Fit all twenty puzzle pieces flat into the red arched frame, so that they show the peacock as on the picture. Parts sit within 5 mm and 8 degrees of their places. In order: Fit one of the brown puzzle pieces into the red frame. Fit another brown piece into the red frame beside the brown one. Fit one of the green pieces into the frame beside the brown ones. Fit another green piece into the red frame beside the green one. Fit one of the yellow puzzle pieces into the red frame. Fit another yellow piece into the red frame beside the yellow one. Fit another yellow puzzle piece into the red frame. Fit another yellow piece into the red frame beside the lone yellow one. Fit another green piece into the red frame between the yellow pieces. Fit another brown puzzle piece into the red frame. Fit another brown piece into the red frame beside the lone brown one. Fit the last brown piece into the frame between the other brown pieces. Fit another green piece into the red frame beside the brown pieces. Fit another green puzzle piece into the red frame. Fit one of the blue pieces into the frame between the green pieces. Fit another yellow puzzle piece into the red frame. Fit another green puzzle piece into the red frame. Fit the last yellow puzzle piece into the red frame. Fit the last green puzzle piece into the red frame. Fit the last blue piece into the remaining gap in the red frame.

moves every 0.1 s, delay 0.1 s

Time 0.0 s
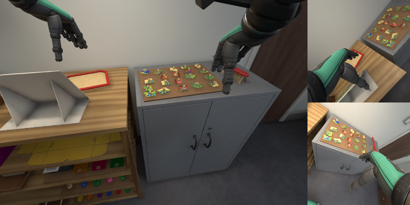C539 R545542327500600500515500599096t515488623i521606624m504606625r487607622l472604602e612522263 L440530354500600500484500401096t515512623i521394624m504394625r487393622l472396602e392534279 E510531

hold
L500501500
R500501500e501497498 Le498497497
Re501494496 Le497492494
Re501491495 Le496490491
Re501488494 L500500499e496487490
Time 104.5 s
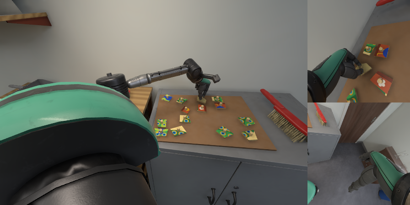C537 R602538200499600500586501552096t515488623i521606624m504606625r487607622l472604602e566533115 L561603396500600500427500432000t515464625i516441626m507456568r490459561l479460555e465555345 E560535

L490464502500499500500
L474472507500497500500t501493498
L458486511500495500500
L449494514500495500500
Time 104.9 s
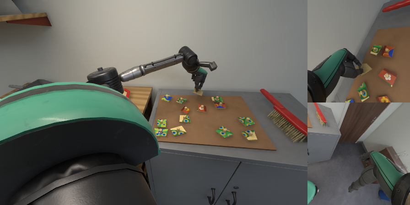C537 R602538200499600500586501552096t515488623i521606624m504606625r487607622l472604602e566533116 L550592399500600500430500429000t515464625i516441626m507456568r490459560l479459554e455547345 E560535

L447498514500494500500
L448499514499494500500
L449499514499494501500
L449499514500494501500
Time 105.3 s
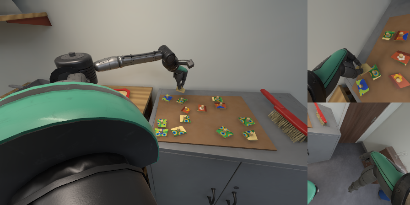C537 R602538200499600500586501552096t515488623i521606624m504606625r487607622l472604602e566533116 L528591406500600500436500423000t515464625i516441626m507456568r490459560l479459554e441532340 E560535

L448500514500494500500
L447499514500494500500
L447499514499494500500e484482485
L448500514499494500500
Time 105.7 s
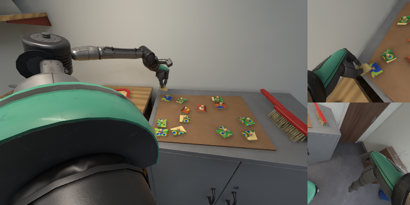C537 R602538200499600500586501552096t515488623i521606624m504606625r487607622l472604602e566533116 L504591412500600500444500417000t515464625i516441626m507456568r490459560l479459554e433520333 E560535

L448500515500494500500
L448500514500494501500
L448499514500494501500
L448500514500494500500
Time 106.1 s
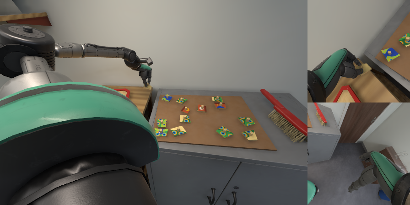C537 R602538200499600500586501552096t515488623i521606624m504606625r487607622l472604602e566533116 L482591418500600500451500413000t515464625i516441626m507456568r490459560l479459554e428517328 E560535

L448500514500493500500
L448500514500493500500
L448500514500494500500
L450503514500494501500
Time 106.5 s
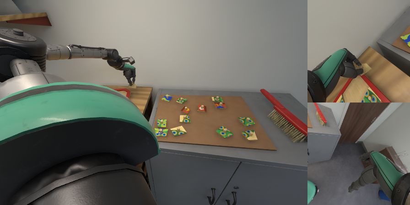C537 R602538200499600500586501552096t515488623i521606624m504606625r487607622l472604602e566533116 L459591424500600500460500408000t515464625i516441626m507456568r490459560l479459554e424519325 E560535

L455507512500495501500
L471512508500497500500
L489514503
L498512501t502493498i501508498
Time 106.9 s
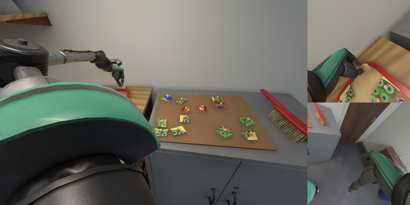C537 R602538200499600500586501552096t515488623i521606624m504606625r487607622l472604602e567533115 L446596427500600500465500406000t515464625i516441626m507456568r490459560l479459554e424523326 E560535

L500508500t502494498i501507498
L501505500
L501503500
L500502500t501493498
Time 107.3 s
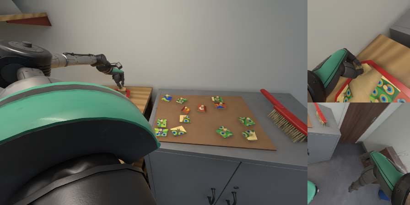C537 R602538200499600500586501552096t515488623i521606624m504606625r487607622l472604602e566533116 L446599428500600500465500406000t516464625i516442626m507456568r490459560l479459554e424524326 E560535

hold
hold
hold
L500504499501498500500
L499509499502497500500
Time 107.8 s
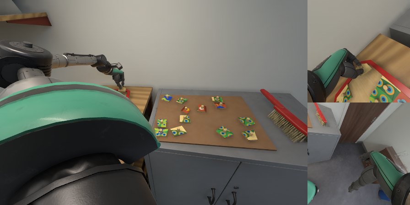C537 R602538200499600500586501552096t515488623i521606624m504606625r487607622l472604602e566533116 L446599428500600500465500406000t516464625i516442626m507456568r490459560l479459554e424524326 E560535

L500510500
L500508501
L500507500
L501505500
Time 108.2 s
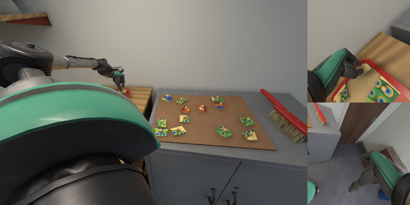C537 R602538200499600500586501552096t515488623i521606624m504606625r487607622l472604602e566533116 L446603428500600502467502406000t516464625i516442626m507456568r490459560l479459554e424525327 E560535

L502503501
L502503502
hold
L501502500
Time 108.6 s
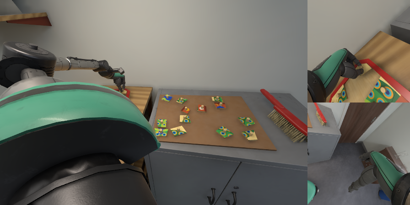C537 R602538200499600500586501552096t515488623i521606624m504606625r487607622l472604602e566533116 L446605428500600502467502406000t516464625i516442626m507456568r490459560l479459554e425526328 E560535

L500502500
L500502500
hold
hold
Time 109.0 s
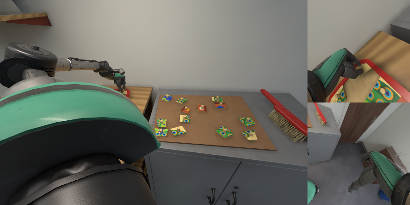C537 R602538200499600500586501552096t515488623i521606624m504606625r487607622l472604602e566533116 L447605428500600502467502406000t515464625i516442626m507456568r490459560l479459554e425526328 E560535

hold
L500500500t500497499i500503499
Lt500499500i500499500
L500499500t500501500
Lt500502500i500498500
L500496500t500502500i500498500
L500490500t500503500i499497500
L500476499t500507500i499493500m500500502r500500502l500500502
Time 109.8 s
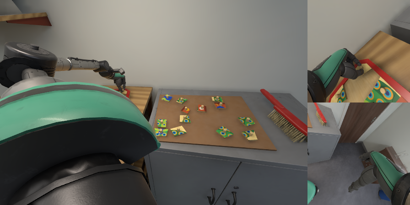C537 R602538200499600500586501552096t515488623i521606624m504606625r487607622l472604602e566533115 L446604428500600502467502406004t515467625i516439626m507456568r490459560l479459554e425525327 E560535

L501465498500503500500t500508499i499493499r500501503
L504470491499512500500t500505499m500499503r500501504
L508482484498522500500m500500502r500501503l500500502
L509493481498528500500m499500502
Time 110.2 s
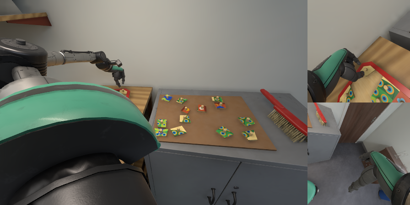C537 R602538200499600500586501552096t515488623i521606624m504606625r487607622l472604602e566533116 L448592426500600501456501410015t515474624i515432625m507456571r490460564l478459556e421524323 E560535

L509499480499530500500m499500502r500500502
L510501479499530499500m500500502l500501501
L510500479499530499500m500500502
L510500479500530500500
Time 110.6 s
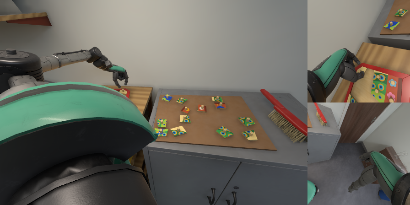C537 R602538200499600500586501552096t515488623i521606624m504606625r487607622l472604602e566533115 L452591417500600500422500438015t515474624i515432625m506456573r490460566l478460558e419529322 E560535

L510501479500530500500l501500501
L510501479499530500500
L510500479499530500500l500501501
L511500479499531500500
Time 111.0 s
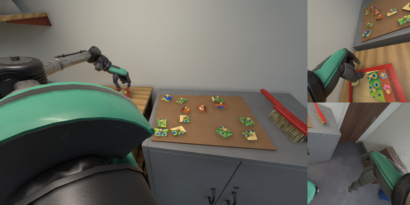C537 R602538200499600500586501552096t515488623i521606624m504606625r487607622l472604602e566533116 L456591408500600501402500478016t515474624i515431625m506456574r490460566l479460559e421532324 E560535

L510500480499530500500
L509501483499525500500
L507501486499520500500i500501500l501500500
L505500490499515500500
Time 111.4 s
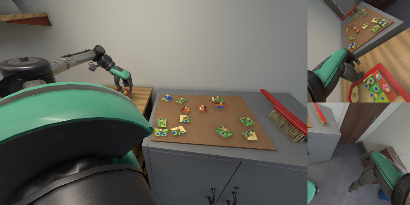C537 R602538200499600500586501552096t515488623i521606624m504606625r487607622l472604602e566533116 L460591400500600501402500518016t515474624i515431625m506456574r490460566l478461560e423533327 E560535

L503500493499510500500
L502500496500505500500
L501500499500502500500
hold
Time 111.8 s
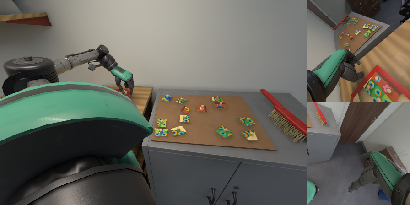C537 R602538200499600500586501552096t515488623i521606624m504606625r487607622l472604602e566533116 L461591397500600500405500531015t515474624i515432625m506456574r490460566l479461560e424533327 E560535

hold
hold
B500500496
B501499484
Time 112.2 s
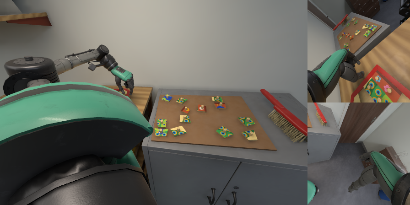C537 R602538200499600500586501552096t515488623i521606624m504606625r487607622l472604602e566533116 L461591397500600500405500531015t515474624i515432625m506456574r490460566l479461560e424533327 E560535

B502497468
B503496453
B504495442
L501499499 B505494436
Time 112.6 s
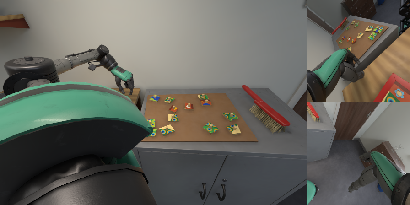C537 R602538200499600500586501552096t515488623i521606624m504606625r487607622l472604602e567533116 L461591397500600500405500531015t515474624i515432625m506456574r490460566l479461560e424533327 E560535

B504494435
B504495438
B503496447
B502497461
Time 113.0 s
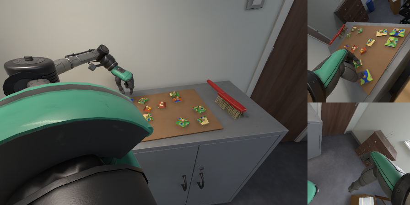C537 R602538200499600500586501552096t515488623i521606624m504606625r487607622l472604602e566533116 L461591397500600500405500531015t515474624i515432625m506456574r490460566l479461560e424533328 E560535

B502498477
hold
hold
hold
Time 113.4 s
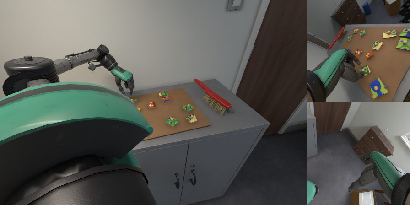C537 R602538200499600500586501552096t515488623i521606624m504606625r487607622l472604602e566533115 L461591397500600500405500531015t515474624i515432625m506456574r490460566l479461560e424533327 E560535

hold
hold
hold
L503500494500508500500
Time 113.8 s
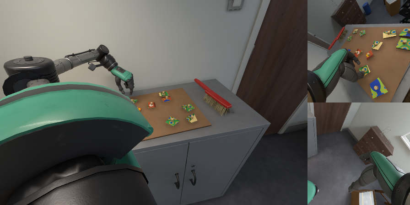C537 R602538200499600500586501552096t515488623i521606624m504606625r487607622l472604602e566533116 L461591397500600500405500531015t515474624i515432625m506456574r490460566l479461560e424533327 E560535

L505500488500517500500
L508500483500524500500
L510499480500529500500
L510499478500531500500
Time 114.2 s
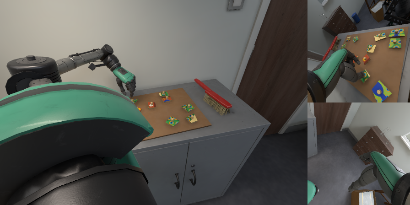C537 R602538200499600500586501552096t515488623i521606624m504606625r487607622l472604602e566533116 L465591390500600501421500561015t515474624i515432625m506456574r490460566l479461560e425533329 E560535

L510500478499532501500
L510500479499532501500
L510500479499531500500
L510500478499531500500
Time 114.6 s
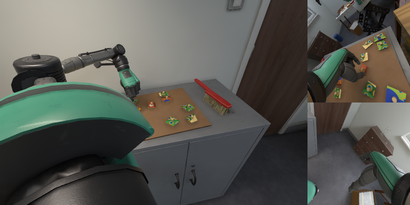C537 R602538200499600500586501552096t515488623i521606624m504606625r487607622l472604602e566533116 L469591381500600500458500591015t515474624i515432625m506456574r490460566l479461560e427533330 E560535

L510500478500532500500
L510500478500532500500
L510500478499531501500
L510505479499529501500
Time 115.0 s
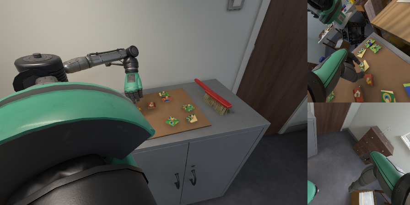C537 R602538200499600500586501552096t515488623i521606624m504606625r487607622l472604602e566533116 L473591371500600501505499600015t515474624i515432625m506456574r490460566l479461560e428533331 E560535

L509511482499525500500
L505516490499515500500
L501517497500505500500
L499513500
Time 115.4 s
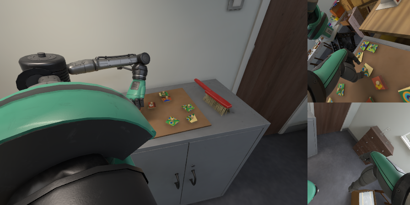C537 R602538200499600500586501552096t515488623i521606624m504606625r487607622l472604602e566533116 L476598366500600500529500596015t515474624i515432625m506456574r490460566l479461560e429533332 E560535

L500509500
L500505500
L500502500500500500500
L500501500
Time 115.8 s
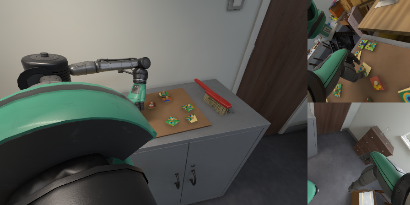C537 R602538200499600500586501552096t515488623i521606624m504606625r487607622l472604602e566533116 L475600366500600500529500596015t515474624i515432625m506456574r490460566l479461560e430533332 E560535

hold
hold
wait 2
L501507500t500496500i500505500
L501513500
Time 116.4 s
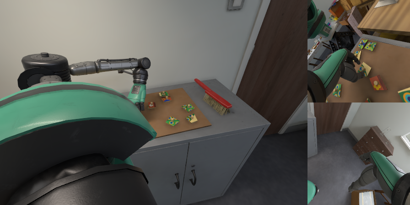C537 R602538200499600500586501552096t515488623i521606624m504606625r487607622l472604602e566533116 L476601366500600500529500596015t515474624i515432625m506456574r490460566l479461560e430533333 E560535

L501514500t500496500i500505500
L500511500t500496500i501505500
Li501505500
L500501500t500497500i501505500
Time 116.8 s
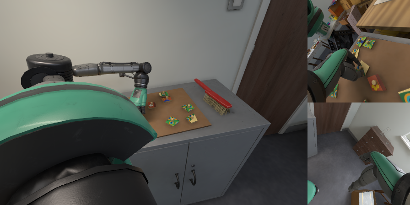C537 R602538200499600500586501552096t515488623i521606624m504606625r487607622l472604602e566533116 L476606366500600500529500596007t515469624i516439626m506456574r490460566l479461560e431533334 E560535

Lt500496500i500505500
Lt500496500i500506500
Lt500501500i501506500
Lt500498499i501504498
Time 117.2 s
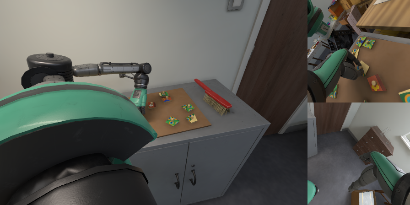C537 R602538200499600500586501552096t515488623i521606624m504606625r487607622l472604602e566533116 L476606366500600500529500596003t515466625i516442627m506456574r490460566l479461560e431533334 E560535

Lt500493498i501507497m500500498r500500498l500499498
Lt501492498m500500497r500500497l500500497
L500500500t501492498m500500497
L500492500t501493498m500500497r500500497l500500498
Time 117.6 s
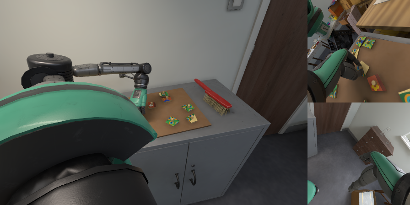C537 R602538200499600500586501552096t515488623i521606624m504606625r487607622l472604602e566533116 L476606366500600500529500596002t515467624i516444626m506456572r490460564l479461557e431533334 E560535

L500482500m500500497r500500497l500499498
L500469501500497500500m500500497l501499498e493502495
L498462504500493500500e494500495
L495473510500483500500m500500498r500499498l500499498e496500497
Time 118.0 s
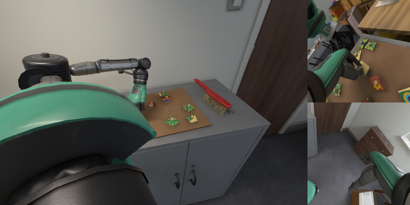C537 R602538200499600500586501552096t515488623i521606624m504606625r487607622l472604602e566533115 L476597366500600500526500597002t515466624i516444626m506456568r490460561l479460555e429533332 E560535

L492490515499473500500
L491498519500469500500
L490501520500468500500
L490500519500468500500
